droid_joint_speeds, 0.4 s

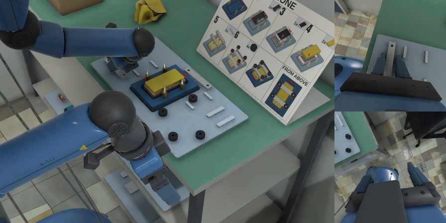R joints -13 -21 132 0 -88 -3, 369 -149 1025, 36 9 -93, 28 -96 2, 94. L joints 16 -8 82 -38 -89 -68, 274 417 854, -35 54 -76, 84 54 0, 29. Torso joints 845. Base. Camera 324 -647 1723, 8 69 -72, 100 -10 1

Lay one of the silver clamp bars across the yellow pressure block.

[0.00, 0.00, 0.00, 0.00, 0.00, 0.00, 0.00, 0.01, 0.00, -0.02, -0.01, 0.03, -0.01, 0.85, 0.000, 0.000, 0.000, 0.000]
